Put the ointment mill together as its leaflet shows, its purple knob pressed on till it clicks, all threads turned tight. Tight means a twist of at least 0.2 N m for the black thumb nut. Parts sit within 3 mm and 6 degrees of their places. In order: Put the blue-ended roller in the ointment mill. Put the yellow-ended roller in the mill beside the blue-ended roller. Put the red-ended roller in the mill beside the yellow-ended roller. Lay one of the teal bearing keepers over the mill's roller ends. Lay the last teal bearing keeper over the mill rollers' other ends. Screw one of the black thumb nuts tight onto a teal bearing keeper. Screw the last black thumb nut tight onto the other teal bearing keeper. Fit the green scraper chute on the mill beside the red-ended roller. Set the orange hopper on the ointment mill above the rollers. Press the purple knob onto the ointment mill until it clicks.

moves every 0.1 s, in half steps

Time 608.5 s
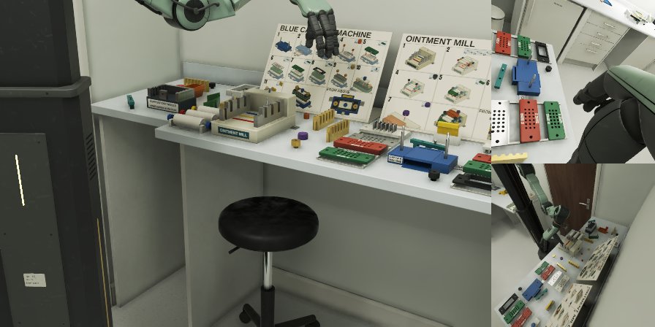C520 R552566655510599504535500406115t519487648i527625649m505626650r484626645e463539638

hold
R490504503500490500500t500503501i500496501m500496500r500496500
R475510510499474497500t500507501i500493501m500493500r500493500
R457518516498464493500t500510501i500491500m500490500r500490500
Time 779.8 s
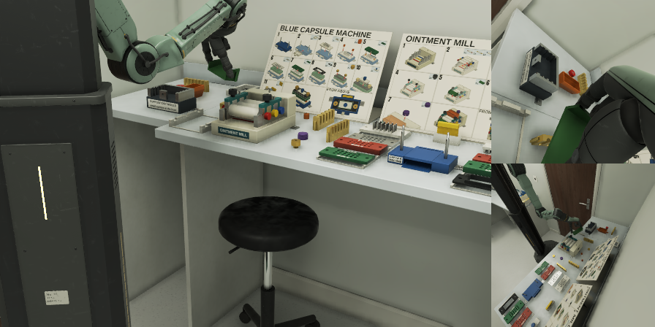C520 R482588697517595525445488583071t520494649i520615651m508554576r486551568e434567607

R533506382488466487500
R533514380493470484500
R532526384498472484500
R526546399503476486500
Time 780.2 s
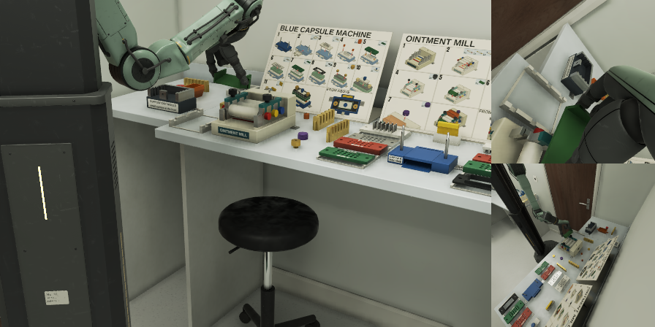C520 R489591672523594526426499568071t520494649i520615651m508554576r486551568e435569598

R520564420506480490500
R512566451505488493500
R506552479503494497500
R500528494
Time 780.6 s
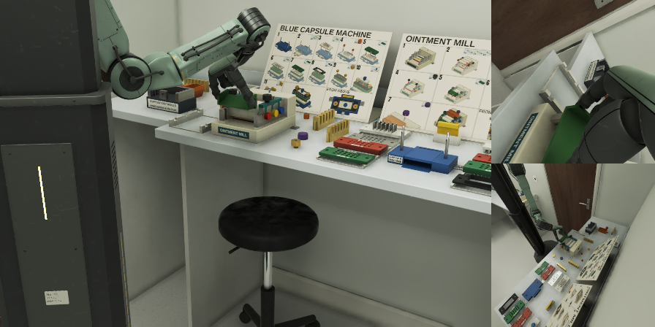C520 R492604660524591534420500560071t520494649i520615651m508554576r486551568e431572591

R501508498
hold
hold
R502502501507500503500
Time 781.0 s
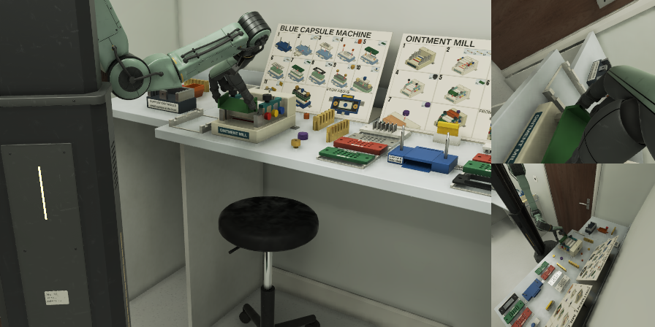C520 R493605660525591533420500560071t520494649i520615651m508554576r486551568e431572591

R504508500514500503500
R503512499510500502500
R501510498
R501508498
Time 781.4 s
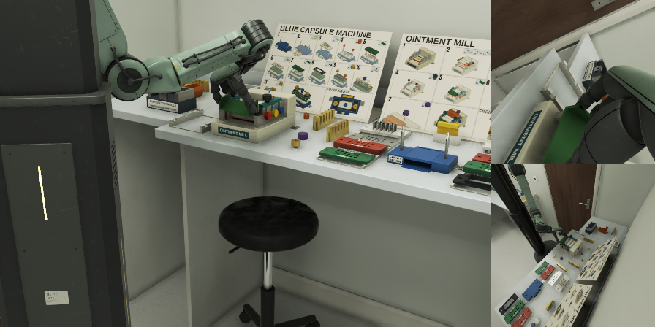C520 R493607660523589539420495559071t520494649i520615651m508554576r486551568e431572589

R501508498
R501510498
R500512500498500499500
R497516501496500494500
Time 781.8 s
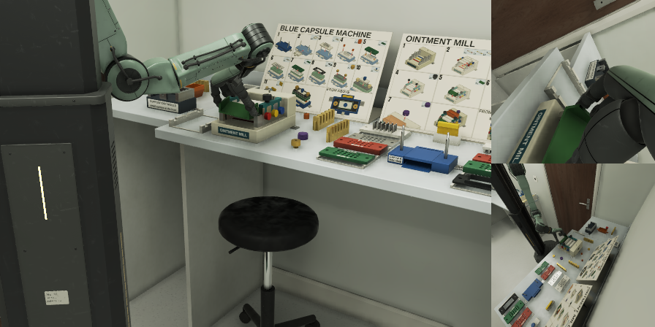C520 R493610660523589539420495559071t519494649i520615651m508554576r486551568e430572589

R497518503495500492500
R497520501496500494500
R497520501498500495500
R497520501
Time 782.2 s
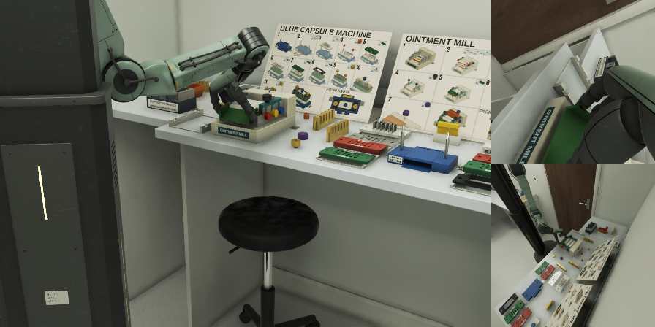C520 R493614661528589536420501559071t519494649i520615651m508554576r486551568e428573589

R498518499
hold
R500504500
hold
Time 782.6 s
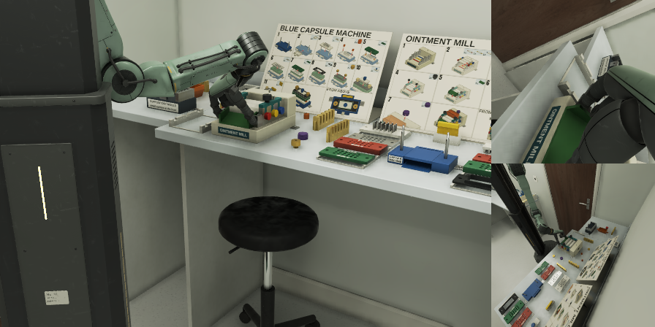C520 R493617661528589536419501559071t519494649i519615651m508554576r486551568e428573589

hold
R500500500t500522503i502477503m500500499r500500499
Rt500507501i501492501m500500499r500500499
R498498499t500499500i499500500m500500501r500500501
R498498499498498499500i500501500m500500501r500500501
hold
R501498498500498500500t500501500i500500501
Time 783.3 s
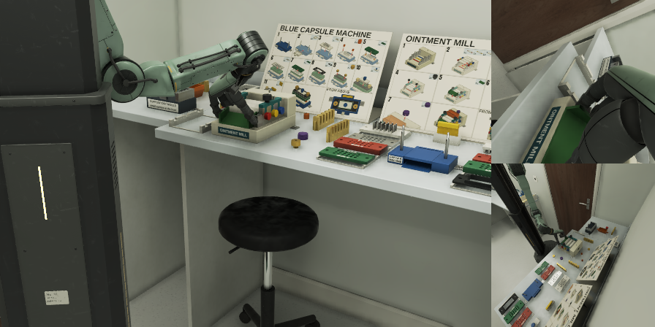C520 R493616661528589536419501559076t520491649i519618650m508554577r486551568e428573589

R499498497t500499500i500501500
R497494497500498500500t500497499i500505499m500499504r500499503
R493478491500500500500t500496499i501506498m500500507r500499506
R489458485500506500500m500500507r500498508
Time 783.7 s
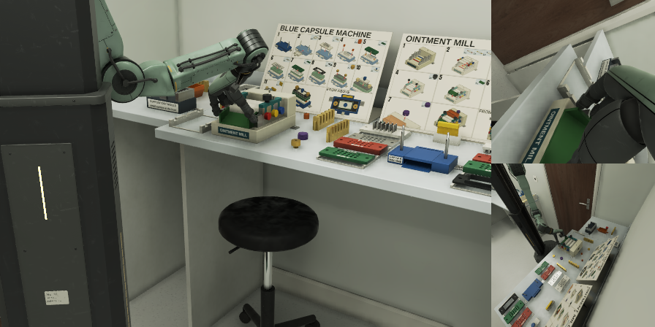C520 R492614659527589536419501558079t520489648i519621650m508553581r486550572e427573589

R492440488502518505500i500504499m500500507r500499506
R498432495506528511500m500499506r500499505
R507446503512544520500
R515466510514558525500
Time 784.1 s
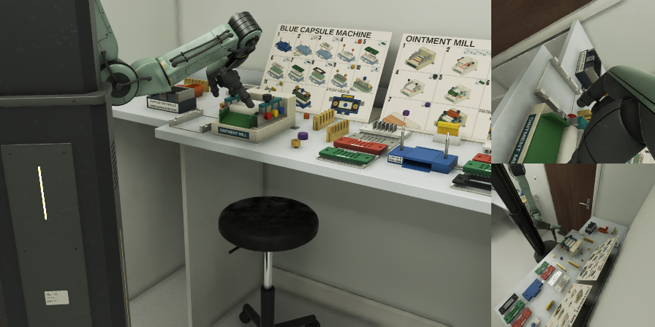C520 R491602658528589535429495571082t519487648i520625648m508552588r486549578e424574586

R516478513516564525500
R516482513517566524500
R516484513517566524500
R515486512517566524500
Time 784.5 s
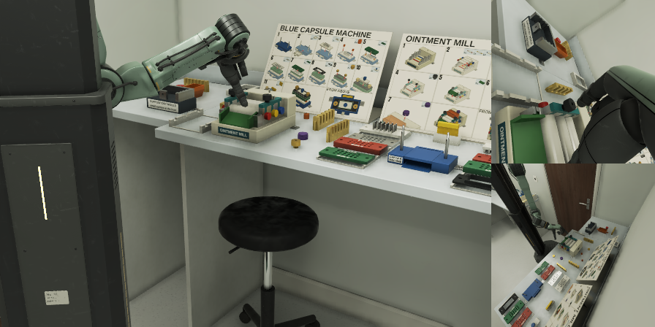C520 R495597661526591531479474594083t519487648i520625648m508552589r486549579e416576583

R515490512515566521500
R515492512516564519500
R515492512514560518500
R513494511513556516500
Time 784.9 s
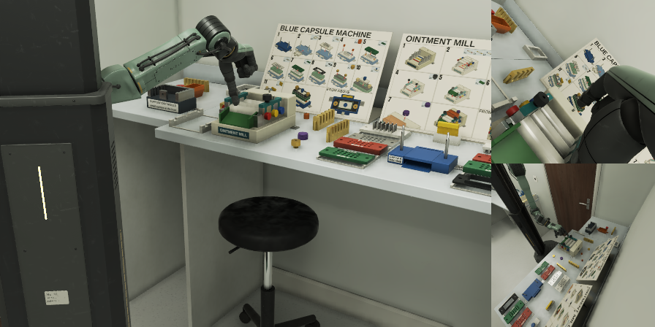C520 R498595663525592529529464589083t519487648i520625648m508552589r486549579e407578580

R511494511511552515500
R512496509511548515500
R512496509510546513500
R509498510508546512500
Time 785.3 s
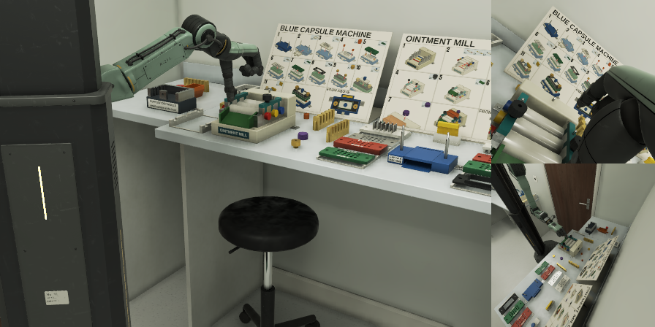C520 R501593665525593528564463568083t519487648i520625648m508552589r486549579e404578579

R509496510510546513500
R509496510510546513500
R512496509509548514500
R512496509509550514500
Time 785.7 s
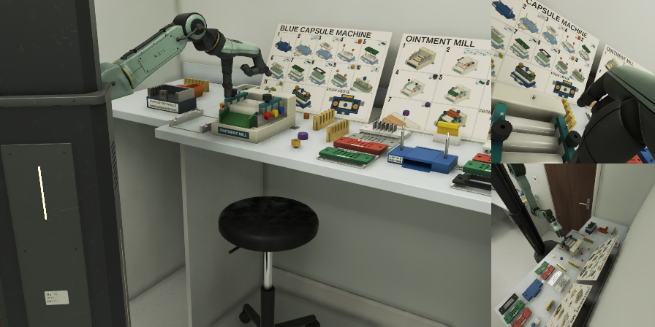C520 R503593667524593526586467538083t519487648i520625648m508552589r486549579e405578581

R513494511510552513500
R513496511511556515500
R515496512511558515500
R516494515511562517500
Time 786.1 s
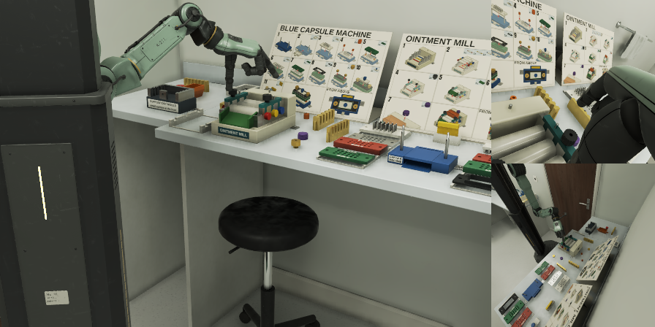C520 R506592669524594524597476496083t519487648i520625648m508552589r486549579e411576590

R518494515512566518500
R521494517512568518500
R521496517512568518500
R523496519512566518500
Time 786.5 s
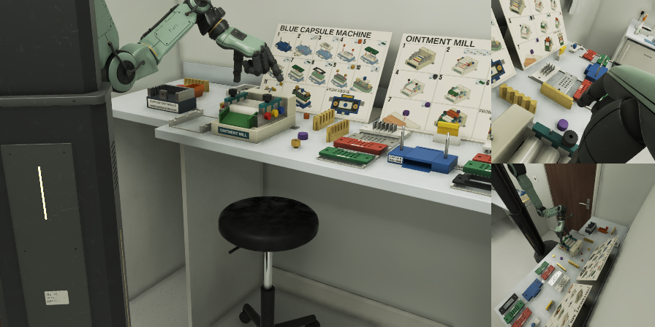C520 R510591672524595522584491447083t519487648i520625648m508552589r486549579e422570607

R524494520511562517500
R524494520508554514500
R521494517505540508500
R512496509502520505500
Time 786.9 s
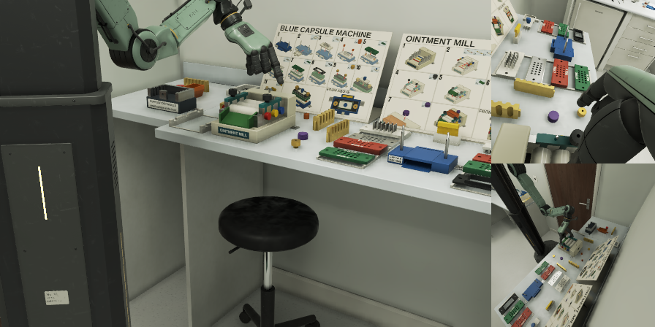C520 R516590676523595519557502418083t519487648i520625648m508552589r486549579e433560622

R502498501501506503500
hold
hold
Rm500500501
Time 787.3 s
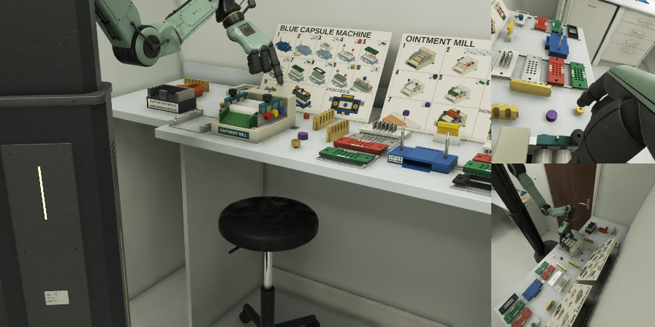C520 R516590676523596519554504416083t520487648i520625648m508552589r486549579e434559623

Ri502500500m499500508
Ri506500501m499507530
Ri508501501m499535552
Ri507500500m504564548
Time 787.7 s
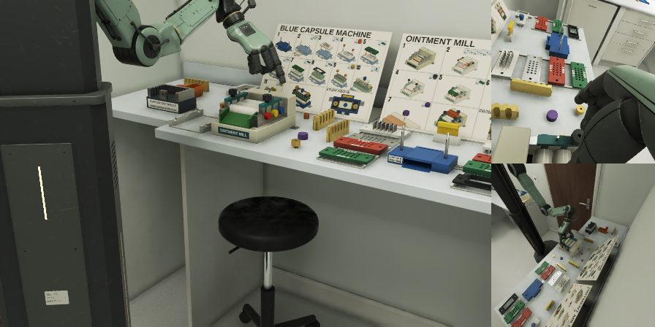C520 R516590677523596519555503416087t519487648i529630647m506557622r486549579e434559623

Ri502496502m504558528
Rm499537505
Rm499518500
hold
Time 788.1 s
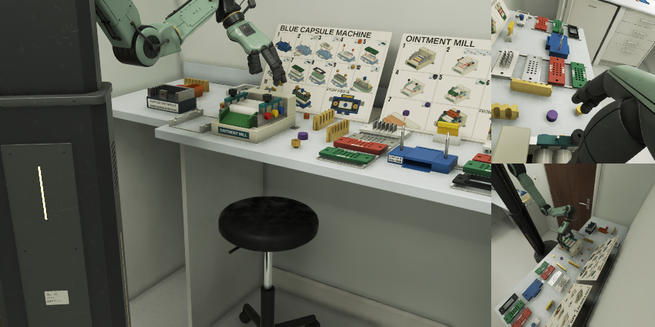C520 R516590677523596519555503416115t519487648i531625649m509621650r486549579e434559623

B502500501
B508500508
B518500517
B530500524
